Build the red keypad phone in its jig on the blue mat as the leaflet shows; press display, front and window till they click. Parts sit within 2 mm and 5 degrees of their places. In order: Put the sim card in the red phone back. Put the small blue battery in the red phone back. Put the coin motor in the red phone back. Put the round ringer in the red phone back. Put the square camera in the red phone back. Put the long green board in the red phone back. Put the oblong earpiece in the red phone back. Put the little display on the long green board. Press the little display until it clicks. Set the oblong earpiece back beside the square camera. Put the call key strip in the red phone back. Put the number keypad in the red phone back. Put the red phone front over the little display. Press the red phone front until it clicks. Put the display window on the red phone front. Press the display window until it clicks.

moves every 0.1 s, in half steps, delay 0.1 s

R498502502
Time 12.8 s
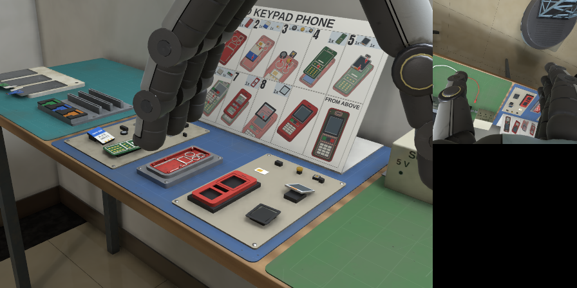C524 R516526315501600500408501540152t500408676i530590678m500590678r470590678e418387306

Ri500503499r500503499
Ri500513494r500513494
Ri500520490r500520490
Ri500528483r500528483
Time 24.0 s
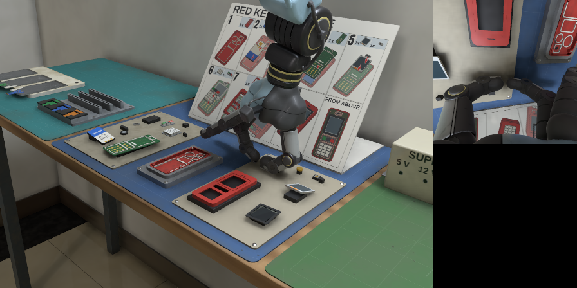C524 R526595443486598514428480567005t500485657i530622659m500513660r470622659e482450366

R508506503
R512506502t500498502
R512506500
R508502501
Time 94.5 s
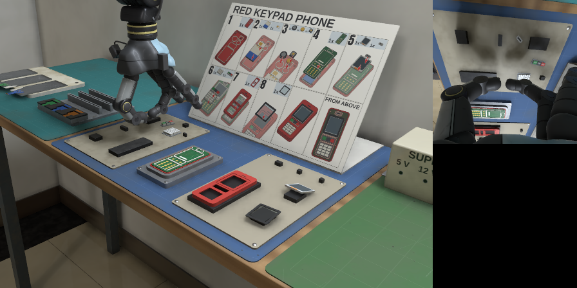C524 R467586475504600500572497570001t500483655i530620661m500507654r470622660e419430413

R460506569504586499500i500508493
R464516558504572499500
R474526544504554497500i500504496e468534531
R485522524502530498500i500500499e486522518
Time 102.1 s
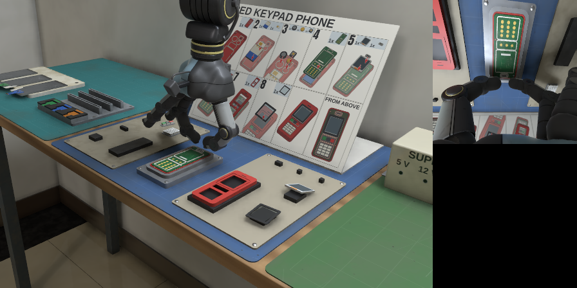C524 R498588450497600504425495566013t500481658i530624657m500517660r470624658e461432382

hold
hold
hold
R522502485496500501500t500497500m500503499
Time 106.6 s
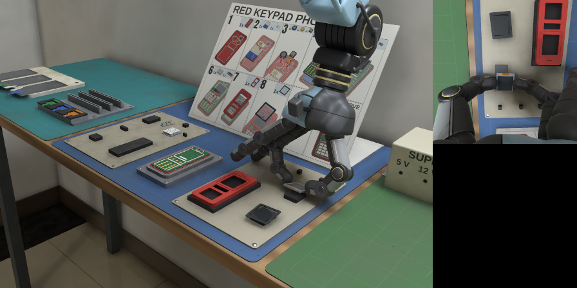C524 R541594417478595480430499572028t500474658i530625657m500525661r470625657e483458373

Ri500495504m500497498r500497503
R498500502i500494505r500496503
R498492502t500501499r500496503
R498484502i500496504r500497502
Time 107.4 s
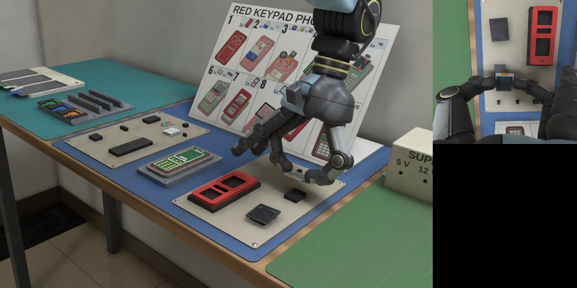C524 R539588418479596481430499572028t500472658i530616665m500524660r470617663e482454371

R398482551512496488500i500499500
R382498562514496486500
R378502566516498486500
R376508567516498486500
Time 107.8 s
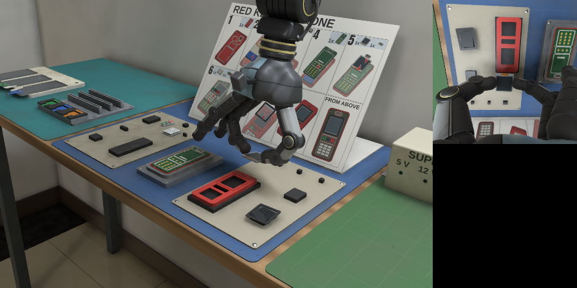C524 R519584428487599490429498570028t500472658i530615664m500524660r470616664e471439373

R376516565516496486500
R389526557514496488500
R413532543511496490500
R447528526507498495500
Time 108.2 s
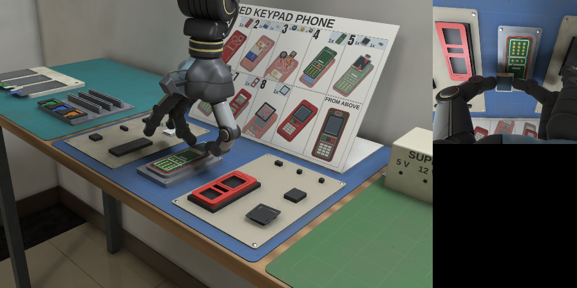C524 R495587442498600500427498568028t500472658i530615664m500524660r470616664e459429380

R479516507
hold
hold
hold
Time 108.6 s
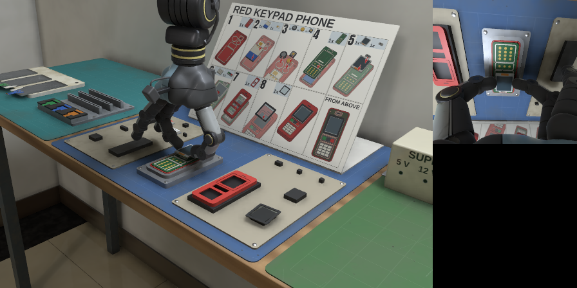C524 R491590443499600502426498568028t500472658i530615664m500524660r470616664e456428383

R498504500498500500500
R501506496496502501500
R502510498
R500510502498500500500
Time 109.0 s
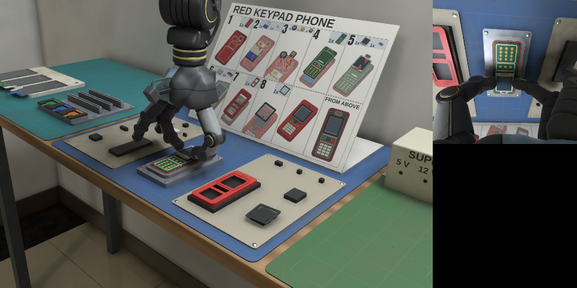C524 R491591443499600501427498568028t500472658i530615664m500524660r470616664e456429383

hold
R498502500
hold
hold
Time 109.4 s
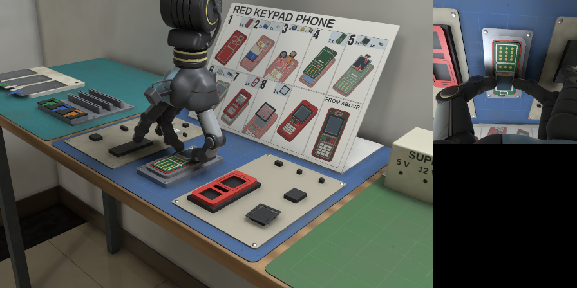C524 R491591443498600500427499568028t500472658i530615664m500524660r470616664e457430384

hold
hold
R500502498
hold
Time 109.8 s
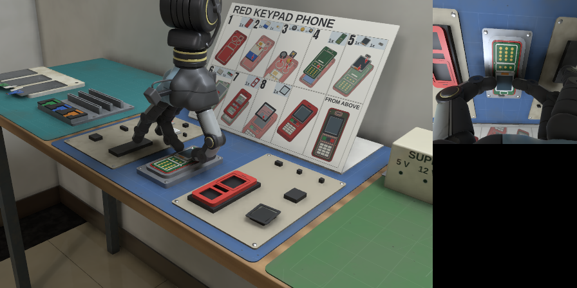C524 R491591443498600500427499568028t500472658i530615664m500524660r470616664e457430384

R500502498m500498500
Rt500501500m500497499
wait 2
Rm500498500
R498500500m500499500
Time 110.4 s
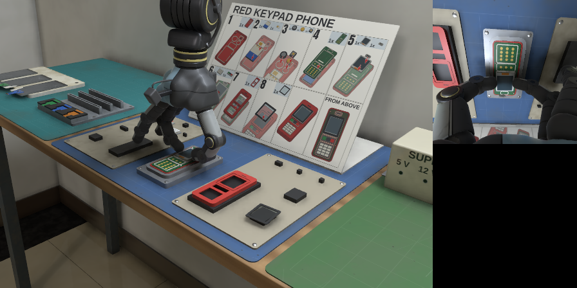C524 R491591443498600500427499568028t500473657i530615664m500525660r470616664e457429384

R498494500t500499500m500501500
R498490500
R498484500t500498500m500501500
R498480502t500497500m500502500
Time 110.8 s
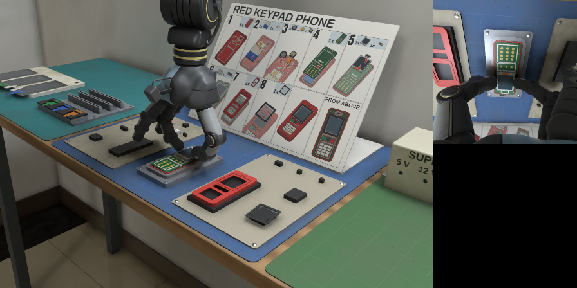C524 R491590442499600500427499568030t500473657i530615664m500526661r470616664e456429383

R498484502t500498500i500503498r500502498
Ri500506496r500505496
Ri500507495r500507495
Ri500506495m500500499r500506495
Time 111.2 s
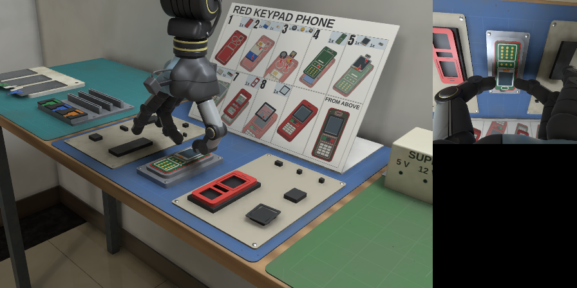C524 R491587442499600500427499568033t500471657i530618662m500527661r470618662e455427382

R498502502t500502500i500504496m500497499r500504497
R499504506500500498500t500505501m500494500
R500506512501500494500m500495500
R499508510m500495500
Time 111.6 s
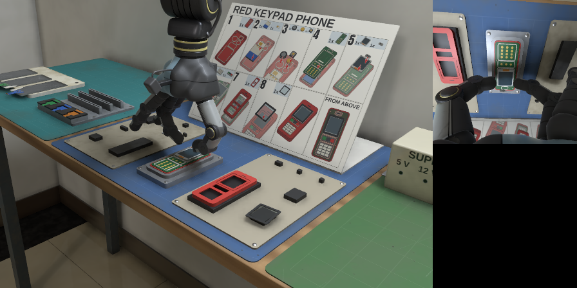C524 R492587443499600500427499568030t500472657i530624657m500525660r470623659e455427382

R499508504t500503500m500495500
R500508500t500503500m500495500
R500508500t500504500m500495500
R498508500t500504500m500495500
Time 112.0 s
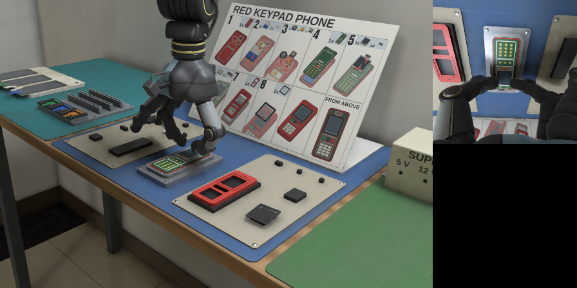C524 R492588444501600501427500568019t500476658i530625657m500519660r470625657e454427384

R498508500t500504499m500495500
R498508500t500504499m500495500
R498508502t500504500m500495500
R498508502t500504500m500495500
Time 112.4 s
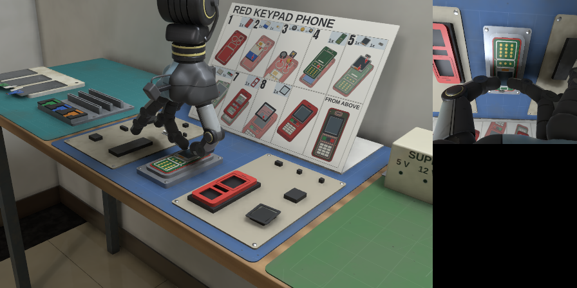C524 R492589444501600501427500568009t500480658i530625657m500513660r470625657e455428384

R498508502t500504500m500495500
R498508500t500505500
R498510500t500505500
R496516501t500505500
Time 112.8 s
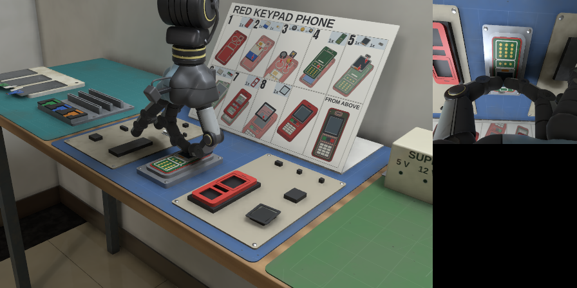C524 R492591444501600501427500568000t500485658i530625657m500508660r470625657e455429385

R496522501t500505500
R496532501t500503497i500499502m500493496r500499500
R496540503t500511492i500496503m500480487r500496503
R494540501t500517488i500493506m500470478r500493506
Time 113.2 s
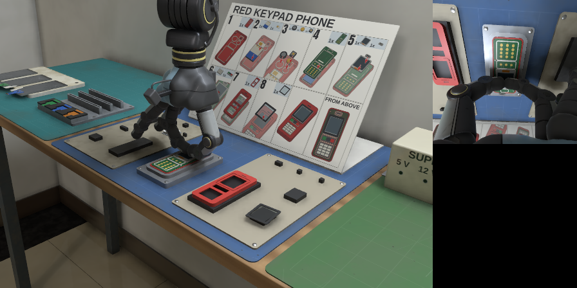C524 R492592444502600501427500568000t500489656i530625657m500507658r470624658e455429386

Rt500519489i500492506m500469478r500492506
R494532499t500518491i500492506m500469480r500492506
R496528499i500492506r500492506
R496508499i500492505r500492505
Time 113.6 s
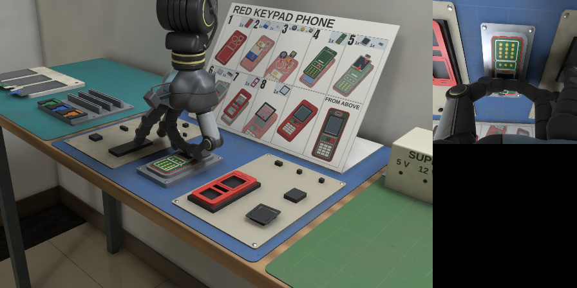C524 R492593444502600501427501568000t500490653i530616663m500506655r470615665e455430386

R496484501t500498505i500511492m500502505r500511491
R505458509t500501504m500501504
R515438518t500503502
R513454516t500508495i500499500m500486491r500501499
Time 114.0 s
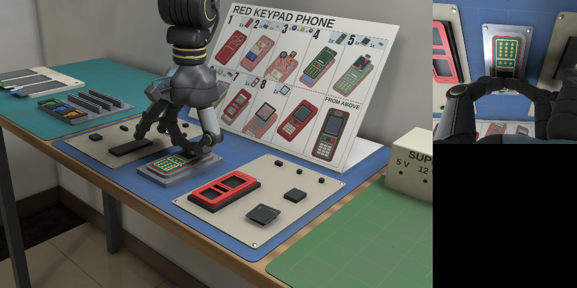C524 R493589445501600501427500568000t500488658i530621660m500507660r470620661e454428384

Rt500516489i500495504m500473480r500494505
R497502505t500521484i500493506m500466471r500492506
Rt500520485i500492506r500492506
Ri500492506m500468473r500492506
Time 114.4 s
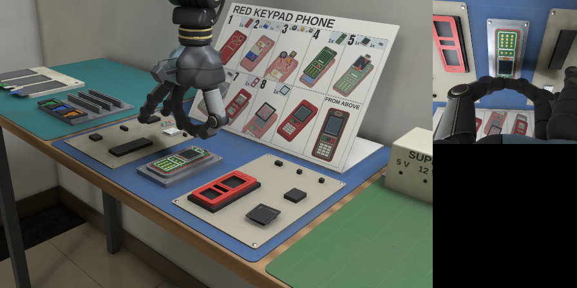C524 R495582446501600501427500568000t500490657i530619661m500506659r470618662e454425382

Rt500519486i500492506m500469474r500492505
R501504504t500516487m500472477 B500500500
R510514513t500508492i500501499m500483486r500502499
R519524521t500495498i500510492m500503497r500512492
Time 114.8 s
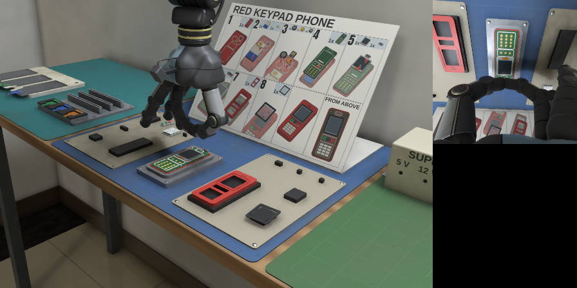C524 R494582447501600501427500568000t500490657i530611668m500506659r470609668e454426383

R524530527t500487501i500512491m500515502r500515490
R522524523t500488502i500512491m500516503r500511491
R512514514m500511503
Rt500497501m500504501
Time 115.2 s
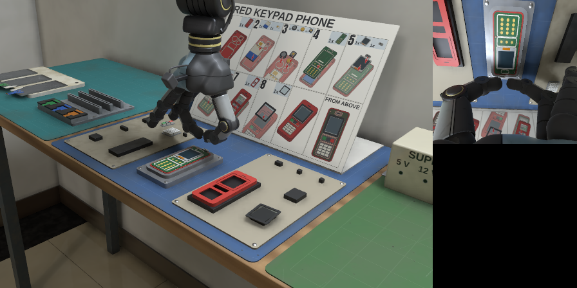C524 R499587451501600500427500568012t500481656i530622659m500516659r470622659e457432386

Ri500502498
Rt500501501m500499500
R500506500496500503500
R504514499484500513500
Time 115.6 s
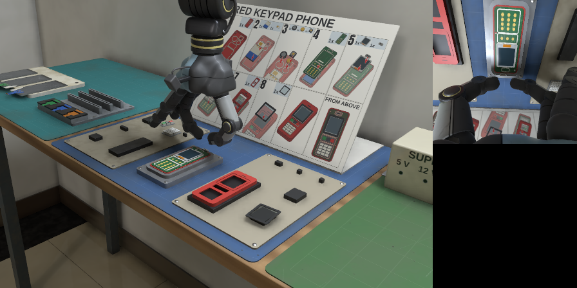C524 R500587452501600501427500568019t500478657i530623659m500520660r470624657e457432386

R506522501475502520500t500501500m500499500
R505526503480502517500t500501500
R500522502m500499500
R496512499t500501500m500499500
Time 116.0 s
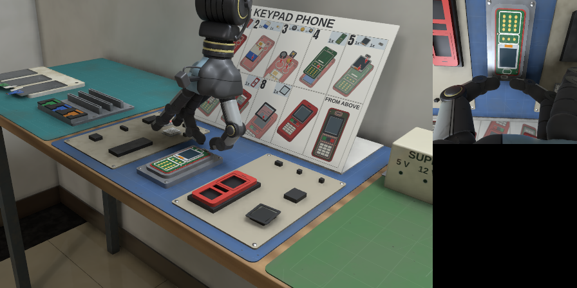C524 R501591452491599488427501569017t500479658i530623659m500519660r470624657e462442390

Rt500501500
hold
hold
Rt500502500i500502498m500498500
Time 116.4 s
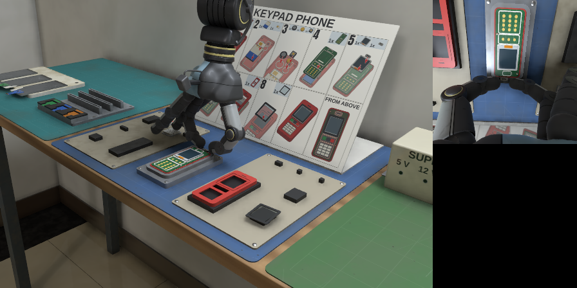C524 R500592451490599488427501569016t500479658i530623659m500518660r470624657e463443390

Rt500505500m500495500
hold
Rt500504500m500495500
Rt500504500m500495500
Rt500500499i500502498m500498499r500499502
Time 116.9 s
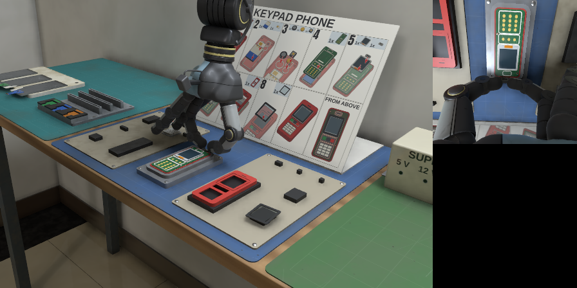C524 R500592451490599488427501569008t500483658i530622660m500514660r470624657e463443390

R498500500i500501499r500497503
R498494500i500500499r500496504
R496486501502500498500m500499499r500495504
R490476497509500493500i500501499
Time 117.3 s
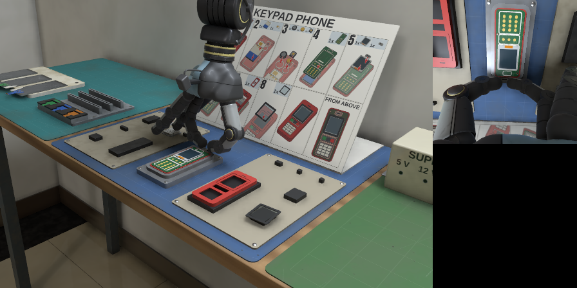C524 R500592451490599488427501569008t500483658i530620661m500514660r470622659e462442390

R485476494514500488500
R483496492518498483500r500499501
R483518494516498486500
R488522500509500493500
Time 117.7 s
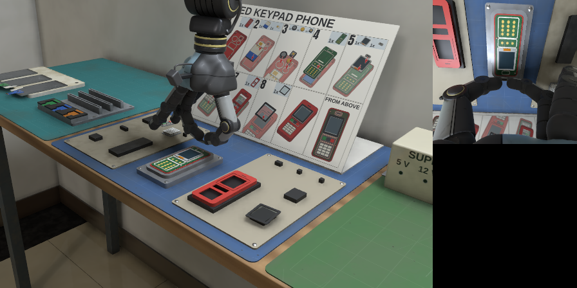C524 R499588450498600497427501568008t500483658i530617663m500514660r470619662e458434387

hold
R500502500
hold
R498502500
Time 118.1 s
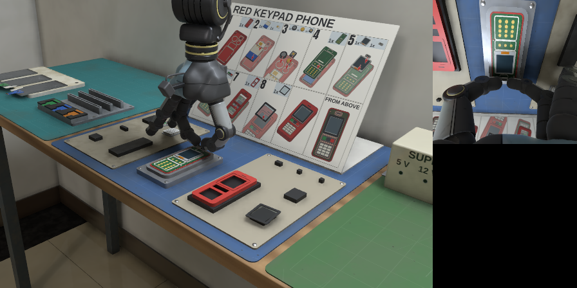C524 R497590450501600501427500568008t500483658i530618663m500514660r470618663e457432387

R498506498
R498508498
R500508498
R500506500
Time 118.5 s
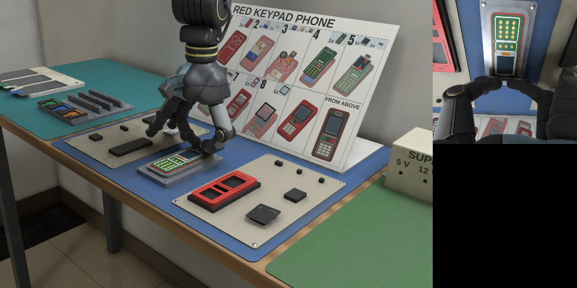C524 R497591450501600501427500568008t500483658i530618663m500514660r470618663e457433387

hold
hold
hold
R496502503m500499499
R496502503500500498500
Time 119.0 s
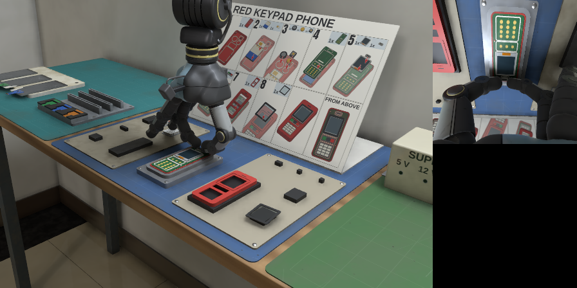C524 R498591450501600501427500568008t500483658i530618663m500514660r470618663e457433387

R496502503
hold
hold
hold
Ri500502499
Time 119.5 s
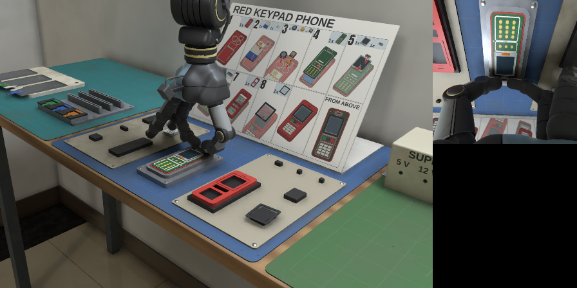C524 R497591450502600501427501568008t500483658i530618663m500514660r470618663e457433388

Ri500501500m500499500
Rt500499500m500501500
hold
Rt500498500i500499501m500502500
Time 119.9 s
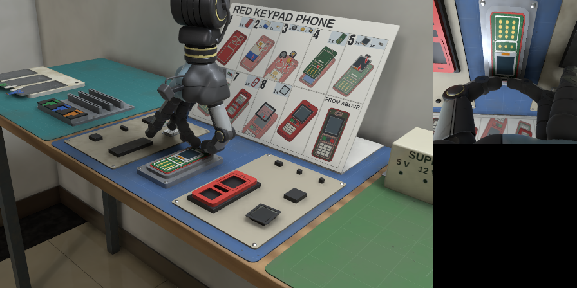C524 R497591450502600501427501568008t500482658i530618663m500514660r470618663e457433388

Ri500503497m500503500r500503497
Ri500505496r500505496
Ri500506495r500505496
R498498500r500504497
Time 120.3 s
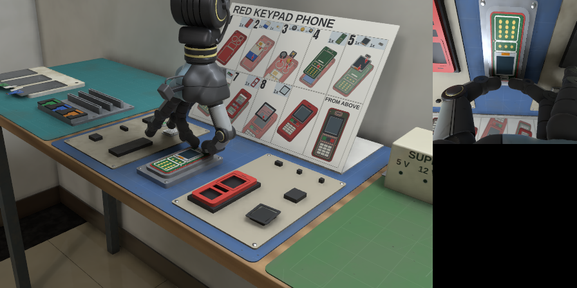C524 R497591450502600501427501568013t500481658i530621660m500517660r470622659e457433388

R498492500i500502498
R498484500i500501499
R498476500r500501499
R498478500i500503497
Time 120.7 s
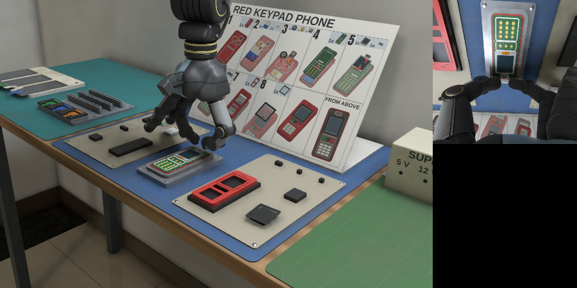C524 R497589450502600501427501568013t500481658i530622659m500517660r470624658e456431387

hold
hold
Rr500502498
hold
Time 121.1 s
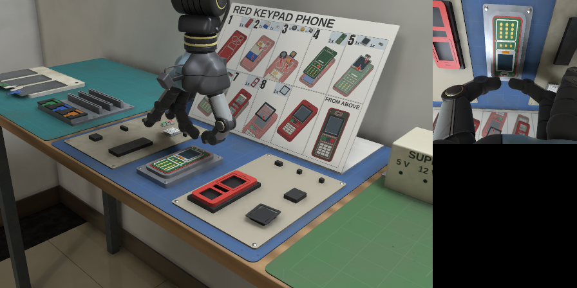C524 R497586450502600501427501568013t500481658i530622659m500517660r470623658e455430386

R494502511500490500500t500496500m500504500
R486504528500474500500t500493500m500507500
R475504550500456500500t500493500m500507500
R465504568500438500500t500495500m500505500
